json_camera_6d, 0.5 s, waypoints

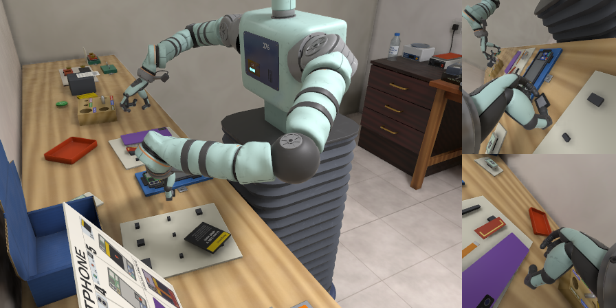R -330 -149 1272, 1 87 49, -89 23 -39, 25, tips 13 13 91, 14 64 92, 5 37 62. L -156 102 931, 0 88 48, 16 48 -86, 15, tips 14 -20 90, 15 -58 91, 6 -37 54. Base. Camera 585, -1 -87 -49
{"right": {"position": [-0.330, -0.149, 1.272], "rotation": [0.451, 0.434, -0.780, -0.893, 0.227, -0.389], "gripper": 0.025, "thumb": [0.013, 0.013, 0.091], "index": [0.014, 0.064, 0.092], "middle": [0.005, 0.037, 0.062]}, "left": {"position": [-0.156, 0.102, 0.931], "rotation": [0.987, -0.077, 0.140, 0.160, 0.476, -0.865], "gripper": 0.015, "thumb": [0.014, -0.020, 0.090], "index": [0.015, -0.058, 0.091], "middle": [0.006, -0.037, 0.054]}, "base": [0.000, 0.000, 0.000]}

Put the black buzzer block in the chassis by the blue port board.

{"right": {"position": [-0.330, -0.149, 1.272], "rotation": [0.451, 0.434, -0.780, -0.893, 0.228, -0.389], "gripper": 0.025, "thumb": [0.013, 0.013, 0.091], "index": [0.013, 0.065, 0.092], "middle": [0.006, 0.037, 0.062]}, "left": {"position": [-0.141, 0.058, 1.009], "rotation": [0.897, 0.210, -0.389, -0.442, 0.435, -0.784], "gripper": 0.000, "thumb": [0.014, -0.023, 0.089], "index": [0.015, -0.055, 0.090], "middle": [0.006, -0.037, 0.054]}, "base": [0.000, 0.000, 0.000]}
